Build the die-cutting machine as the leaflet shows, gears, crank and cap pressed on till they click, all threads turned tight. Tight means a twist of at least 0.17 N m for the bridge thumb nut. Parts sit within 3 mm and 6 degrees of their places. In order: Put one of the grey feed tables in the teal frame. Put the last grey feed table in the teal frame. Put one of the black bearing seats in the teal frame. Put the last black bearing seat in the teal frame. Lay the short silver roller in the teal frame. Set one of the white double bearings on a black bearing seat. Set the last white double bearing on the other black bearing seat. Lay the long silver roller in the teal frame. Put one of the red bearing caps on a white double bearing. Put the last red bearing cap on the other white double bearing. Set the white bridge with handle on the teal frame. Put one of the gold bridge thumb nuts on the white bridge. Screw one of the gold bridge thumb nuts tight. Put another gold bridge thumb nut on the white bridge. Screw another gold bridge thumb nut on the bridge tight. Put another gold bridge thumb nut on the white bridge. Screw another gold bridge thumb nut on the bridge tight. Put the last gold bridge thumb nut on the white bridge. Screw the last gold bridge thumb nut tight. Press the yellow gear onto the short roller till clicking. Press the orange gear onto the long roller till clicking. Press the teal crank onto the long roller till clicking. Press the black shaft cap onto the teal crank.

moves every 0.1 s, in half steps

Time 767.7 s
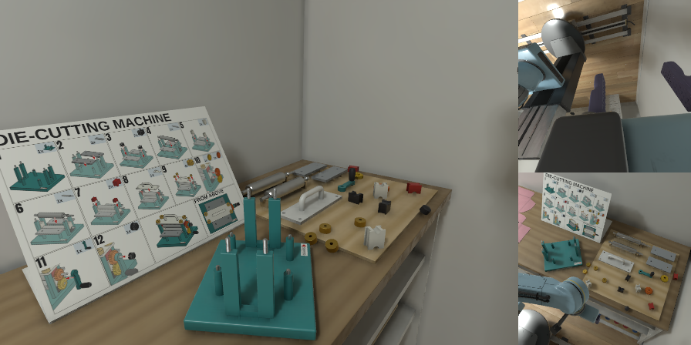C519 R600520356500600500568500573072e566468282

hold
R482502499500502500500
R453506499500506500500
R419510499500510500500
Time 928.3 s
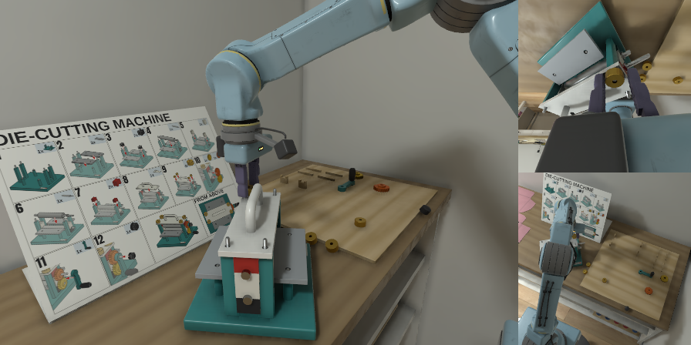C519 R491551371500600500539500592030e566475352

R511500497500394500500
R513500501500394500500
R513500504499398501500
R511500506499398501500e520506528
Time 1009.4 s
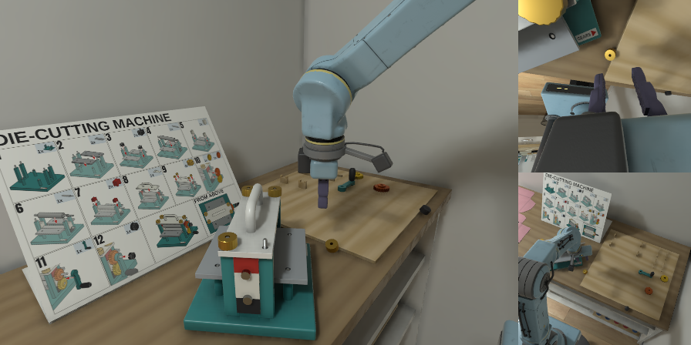C519 R527558372504599512515488598035e583462331

R520520497500436492500
R520522497500436492500
R521524496500438492500
R520528497501442493500
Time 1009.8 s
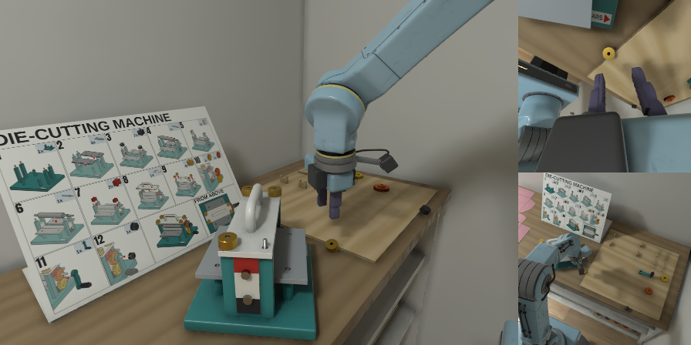C519 R531564372504599514467489594035e584462332

R518534498501448493500
R513542498500464494500
R506544500500480497500
R501528501
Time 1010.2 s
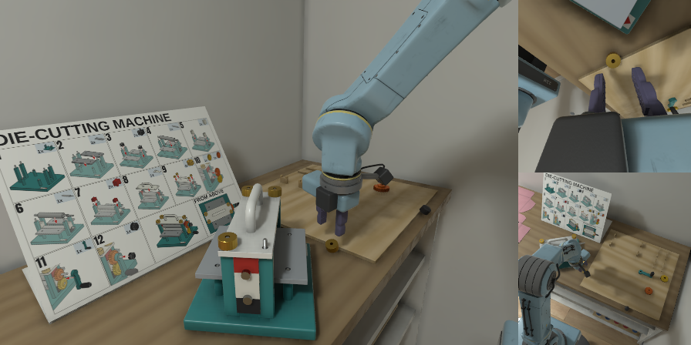C519 R533573371504599515445490583035e582464336

hold
hold
hold
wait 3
R501518501
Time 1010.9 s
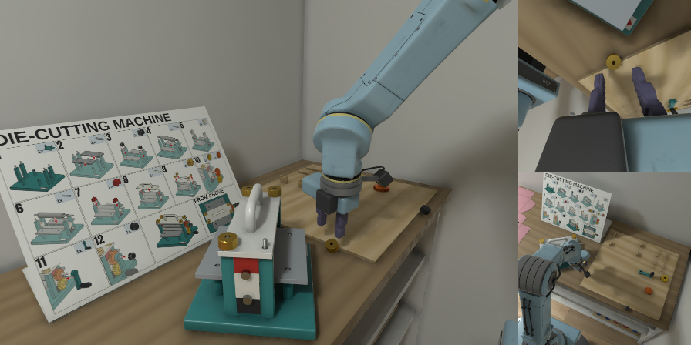C519 R533573372504599515445490583035e581464336

R501534504
R501540507
R503534506
R501526504
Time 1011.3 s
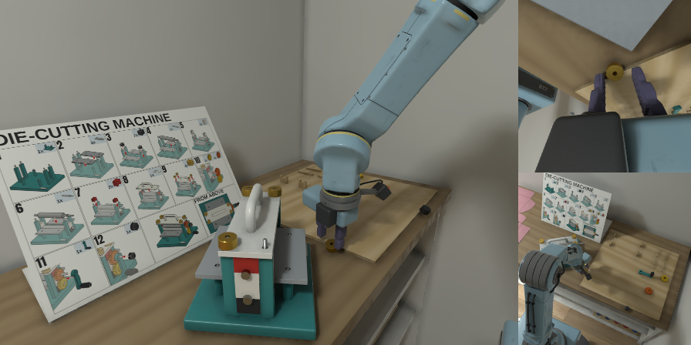C519 R534580373504599515445490583035e577467341

R499518504
R499510504
hold
hold
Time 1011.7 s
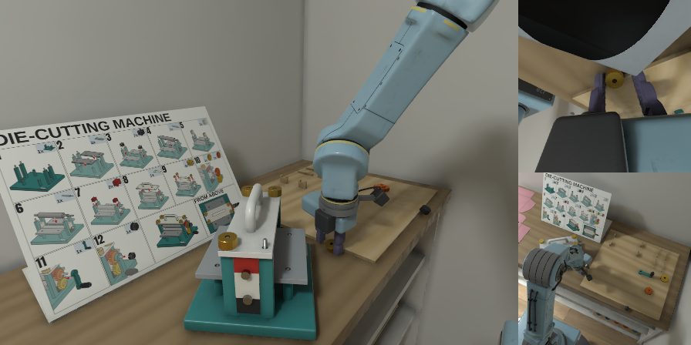C519 R534583374504599515445490583035e575468342

R500498500500500500484
hold
R500500500
hold
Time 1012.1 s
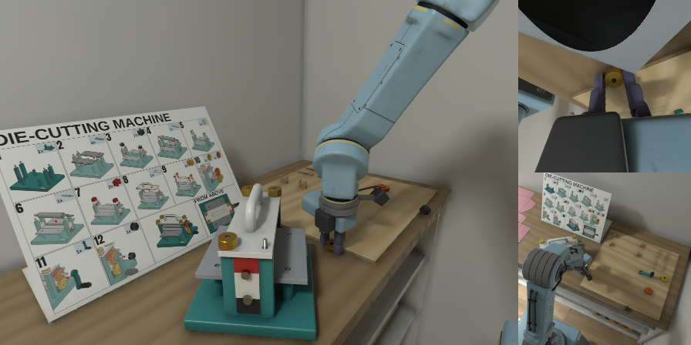C519 R534583374504599515445490583024e575468342

hold
R500500500500500500494
hold
hold
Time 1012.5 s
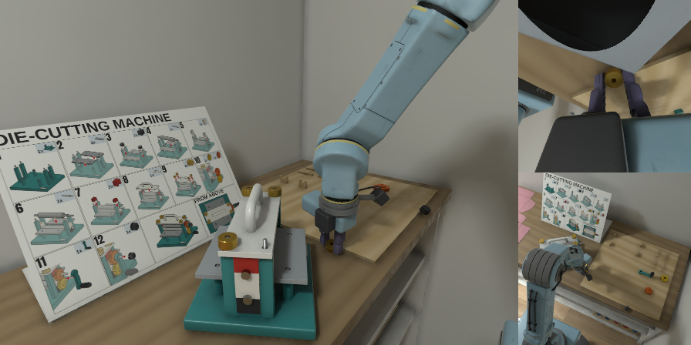C519 R534583374504599515445490583024e575468342

R499476499500498500500
R496446496500494500500
R490418485494484500500
R479406473490470499500
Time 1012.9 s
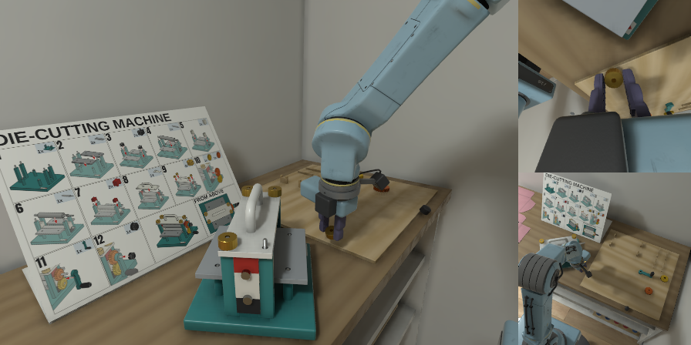C519 R532572372503599514440491580024e582464337

R467412459487456499500
R460428449484446499500
R457444449482442499500
R457450447482440499500
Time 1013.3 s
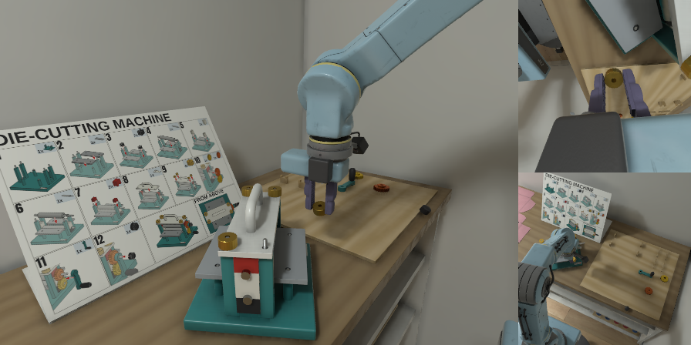C519 R524555362501600504414499552024e587461331

R459454448482440499500
R457452447482440499500
R457452447482440499500
R459454445482442499500
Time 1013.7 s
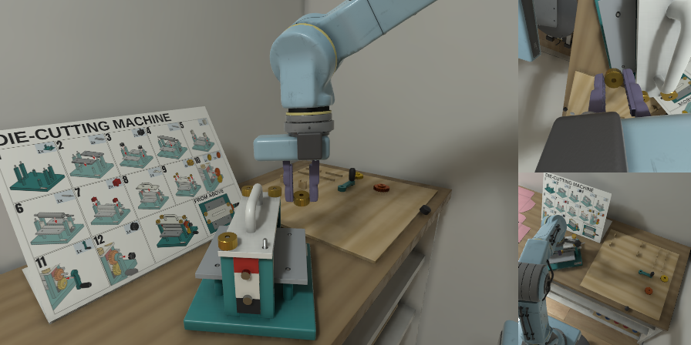C519 R515544350503600491400504508024e585462332

R460454447482442499500
R460456449482442499500e475514528
R461464451483442497500
R466478455484446499500
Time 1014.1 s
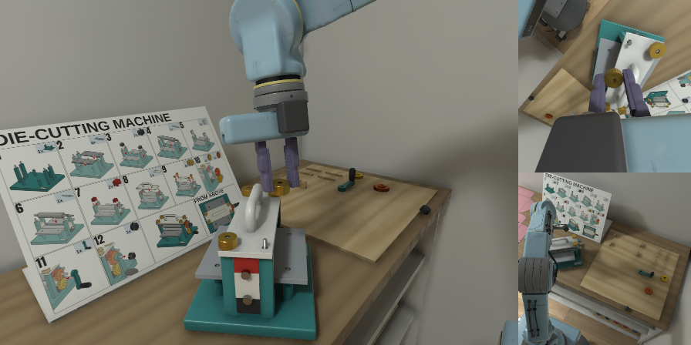C519 R507535338511598481407503464024e580465337

R471502461487458499500
R480528472490472499500
R489544486494484500500
R497546494
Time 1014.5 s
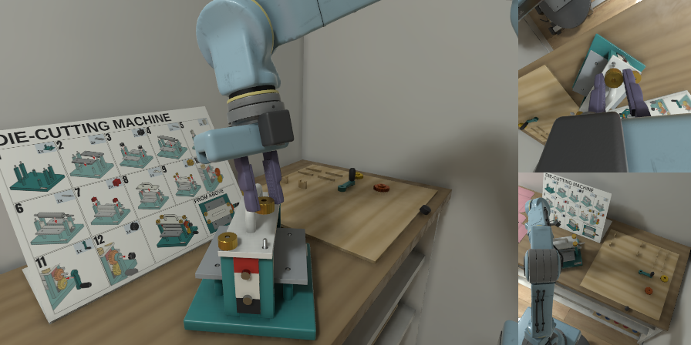C519 R502540332516596477418500442024e572469342

R501528499
R500510500500500500500
hold
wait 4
R500502500
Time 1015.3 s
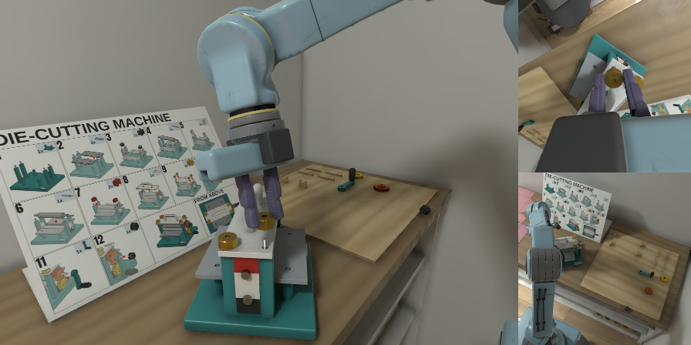C519 R502543332516596477419500442024e571469343

R500506500
R500510500
R500512500
R501512501
